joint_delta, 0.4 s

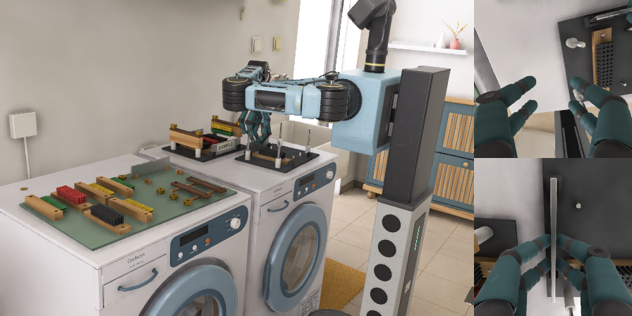R joints 82 27 -88 73 -97 86 42, 558 -139 903, 0 0 -100, -100 -7 0, 0, tips 19 -7 131, 19 9 131, -19 9 131, -19 -8 131. L joints 88 22 -82 93 -92 97 -28, 463 36 997, 0 0 -100, -16 -99 0, 42, tips 18 29 131, 19 -29 131, -19 -30 131, -19 30 131. Torso joints 700. Base. Camera -489 1405 1420, 57 -76 -30, -79 -61 6

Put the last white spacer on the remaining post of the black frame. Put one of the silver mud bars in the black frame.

R495498498495497494498502t500498500i500502500m500502500r500498500 L500500500499500500499501t500500500i500500500m500500501r500500500 B500500500
